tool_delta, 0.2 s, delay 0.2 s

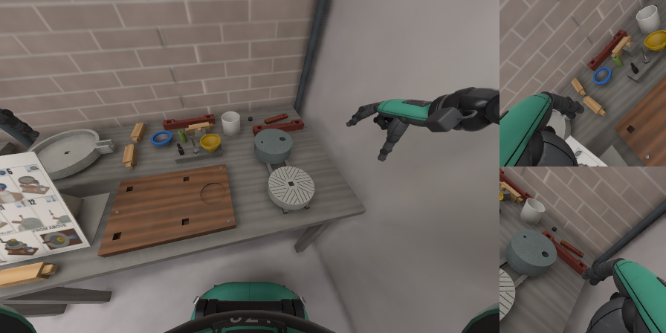R 301 284 328, -6 98 17, -34 -18 92, 96, tips 15 -12 123, 24 105 124, 6 106 125, -10 40 66, -22 39 60. L -457 218 214, -1 100 0, 0 0 -100, 96, tips 15 12 123, 24 -105 125, 6 -106 125, -10 -40 66, -22 -39 60. Base. Head 0 42. Camera 550, 0 77 64, 100 0 0

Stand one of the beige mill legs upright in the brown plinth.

R500500500t500500500m499500500r500500500l501500500 L437568511499487495472t500482501i500520501m500518500r500500500l501500500 B500500500 E501500
